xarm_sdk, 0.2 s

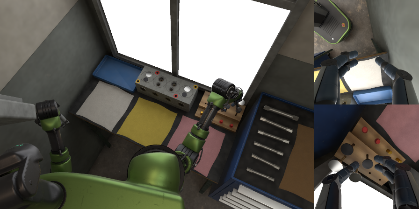R 485 -578 113, 0 0 -100, -25 97 0, 35, tips 0 -26 146, 12 25 147, -12 26 147. L 469 268 164, 0 0 -100, 76 64 0, 40, tips 0 29 146, 12 -28 147, -12 -28 147. Base. Camera -28 -263 1247, 44 4 -90, -6 -100 -7
right.set_servo_cartesian([484.6, -578.1, 112.8, 179.9, 0.0, -165.5])
right.set_gripper_position(234)
right.move_thumb(0.0, -26.2, 145.5)
right.move_index(11.5, 25.5, 146.5)
right.move_middle(-11.5, 25.9, 146.6)
left.set_servo_cartesian([468.5, 267.8, 163.9, 180.0, 0.0, 130.2])
left.set_gripper_position(270)
left.move_thumb(0.0, 29.1, 145.6)
left.move_index(11.5, -28.0, 146.6)
left.move_middle(-11.5, -28.0, 146.6)
base.move(0.0, 0.0, 0.0)

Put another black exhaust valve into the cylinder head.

right.set_servo_cartesian([484.1, -577.2, 112.7, 179.9, 0.0, -165.5])
right.set_gripper_position(171)
right.move_thumb(0.0, -21.0, 145.5)
right.move_index(11.5, 20.5, 146.5)
right.move_middle(-11.5, 21.0, 146.5)
left.set_gripper_position(269)
left.move_thumb(0.0, 28.9, 145.9)
left.move_index(11.5, -27.8, 146.9)
left.move_middle(-11.5, -27.8, 146.9)
base.move(-0.1, -0.2, 0.0)
